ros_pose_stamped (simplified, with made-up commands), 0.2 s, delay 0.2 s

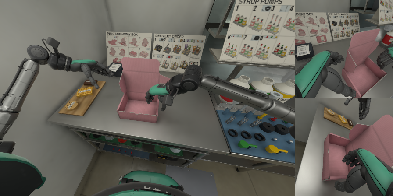R 418 15 137, 0 0 -100, 51 86 0, 60, tips 15 9 124, 21 84 125, 4 85 125, -12 85 122, -28 87 110. L 477 270 222, -18 -64 -75, -96 27 0, 90, tips 16 6 124, 21 -99 125, 4 -99 125, -12 -100 122, -28 -100 105. Base. Head 7 42. Camera 120 17 507, 67 8 -73, 12 -99 -1
right_pose: {position: {x: 0.4182, y: 0.0151, z: 0.1373}, orientation: {x: 0.264, y: 0.965, z: 0.002, w: 0.000}}
right_gripper: {position: 0.0602}
right_thumb: {thumb_x: 0.0151, thumb_y: 0.0091, thumb_z: 0.1243}
right_index: {index_x: 0.0208, index_y: 0.0840, index_z: 0.1249}
right_middle: {middle_x: 0.0038, middle_y: 0.0847, middle_z: 0.1255}
right_ring: {ring_x: -0.0122, ring_y: 0.0847, ring_z: 0.1218}
right_little: {little_x: -0.0275, little_y: 0.0868, little_z: 0.1096}
left_pose: {position: {x: 0.4775, y: 0.2702, z: 0.2223}, orientation: {x: 0.564, y: -0.745, z: 0.216, w: 0.284}}
left_gripper: {position: 0.0904}
left_thumb: {thumb_x: 0.0156, thumb_y: 0.0064, thumb_z: 0.1245}
left_index: {index_x: 0.0210, index_y: -0.0990, index_z: 0.1252}
left_middle: {middle_x: 0.0040, middle_y: -0.0991, middle_z: 0.1252}
left_ring: {ring_x: -0.0122, ring_y: -0.1000, ring_z: 0.1218}
left_little: {little_x: -0.0283, little_y: -0.0998, little_z: 0.1048}
base: {forward: 0.0000, left: 0.0000, turn_left: 0.000}
head: {pan: 0.120, tilt: 0.733}

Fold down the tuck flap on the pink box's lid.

right_pose: {position: {x: 0.3963, y: -0.0325, z: 0.1615}, orientation: {x: 0.318, y: 0.946, z: 0.015, w: -0.066}}
right_gripper: {position: 0.0603}
right_thumb: {thumb_x: 0.0151, thumb_y: 0.0088, thumb_z: 0.1243}
right_index: {index_x: 0.0208, index_y: 0.0842, index_z: 0.1249}
right_middle: {middle_x: 0.0038, middle_y: 0.0849, middle_z: 0.1255}
right_ring: {ring_x: -0.0122, ring_y: 0.0847, ring_z: 0.1219}
left_pose: {position: {x: 0.4480, y: 0.2695, z: 0.2118}, orientation: {x: 0.534, y: -0.787, z: 0.179, w: 0.252}}
left_thumb: {thumb_x: 0.0151, thumb_y: 0.0066, thumb_z: 0.1245}
left_index: {index_x: 0.0209, index_y: -0.0992, index_z: 0.1252}
left_middle: {middle_x: 0.0041, middle_y: -0.0995, middle_z: 0.1251}
left_ring: {ring_x: -0.0121, ring_y: -0.1002, ring_z: 0.1218}
left_little: {little_x: -0.0282, little_y: -0.0994, little_z: 0.1050}
